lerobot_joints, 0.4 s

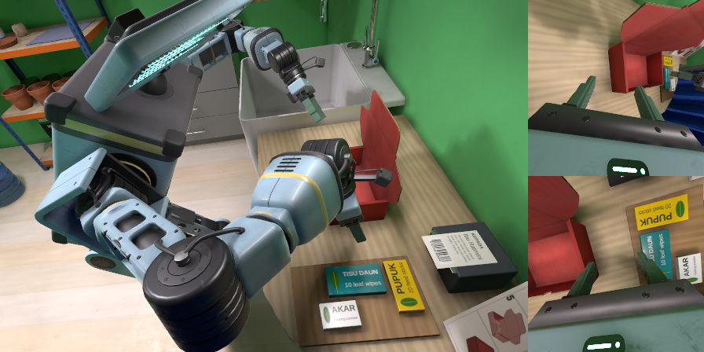R joints 146 48 -113 111 86 -71 63, 554 -237 905, 32 0 -95, -1 -100 0, 73. L joints 127 57 -91 121 83 -46 58, 535 133 938, 43 -57 -70, -29 -82 49, 70. Torso joints 328. Base. Camera 415 -632 1460, -7 72 -69, 99 -3 -14
{"right_j1.pos": 146.1, "right_j2.pos": 48.2, "right_j3.pos": -112.9, "right_j4.pos": 111.1, "right_j5.pos": 86.2, "right_j6.pos": -70.8, "right_j7.pos": 63.3, "right_grip.pos": 66, "left_j1.pos": 126.7, "left_j2.pos": 57.0, "left_j3.pos": -91.1, "left_j4.pos": 120.8, "left_j5.pos": 82.9, "left_j6.pos": -46.2, "left_j7.pos": 58.4, "left_grip.pos": 63, "t1.pos": 328.5, "forward.pos": 0.0, "left.pos": 0.0, "turn_left.pos": 0.0}

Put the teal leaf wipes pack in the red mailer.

{"right_j1.pos": 146.2, "right_j2.pos": 52.4, "right_j3.pos": -114.5, "right_j4.pos": 98.6, "right_j5.pos": 102.7, "right_j6.pos": -82.0, "right_j7.pos": 43.3, "right_grip.pos": 82, "left_j1.pos": 126.6, "left_j2.pos": 57.0, "left_j3.pos": -91.2, "left_j4.pos": 120.7, "left_j5.pos": 82.8, "left_j6.pos": -46.1, "left_j7.pos": 58.4, "left_grip.pos": 63, "t1.pos": 329.2, "forward.pos": -0.1, "left.pos": 0.0, "turn_left.pos": 0.0}
